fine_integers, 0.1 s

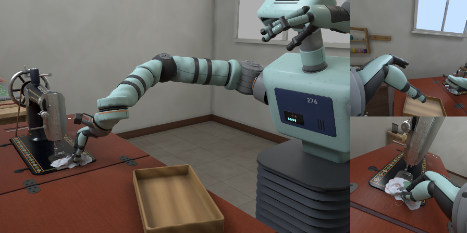R 749 -323 26, 44 -6 -90, -12 -99 0, 0, tips 12 33 105, 14 44 106, 5 36 59. L 506 158 359, 31 -77 -56, -94 -17 -29, 81, tips 13 10 103, 18 -89 104, 3 -89 105. Camera 1015 551 390, -55 -79 -27, -82 58 -1
74873,-32307,2607,30253,-1842,7077,0,1219,3263,10545,1385,4420,10580,518,3641,5925,50642,15760,35938,17822,-17296,12020,8060,1268,1029,10332,1784,-8900,10427,340,-8949,10526

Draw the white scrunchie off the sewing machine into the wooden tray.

74576,-29761,5737,30249,-1830,7075,0,1319,4163,10245,1485,3620,10280,517,3641,5780,50618,15793,35952,17818,-17307,12032,8060,1268,1025,10334,1785,-8896,10429,340,-8945,10527
